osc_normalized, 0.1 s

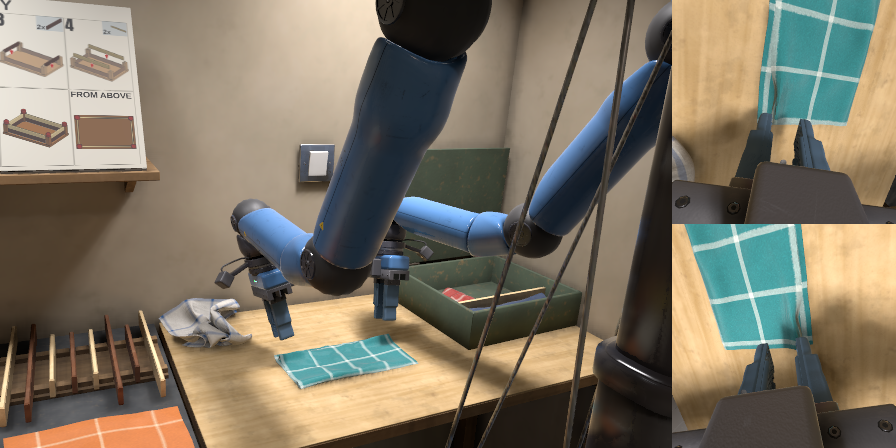R 498 -34 63, -27 14 -95, 96 2 -27, 24. L 500 195 62, -27 -20 -94, -96 3 27, 24. Base. Camera -424 577 549, 85 -45 -26, -45 -89 5

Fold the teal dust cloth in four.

[-0.006, 0.021, 0.017, -0.020, -0.012, -0.074, 0.39, 0.014, 0.009, 0.020, 0.017, -0.022, 0.039, 0.43, 0.000, 0.000, 0.000]
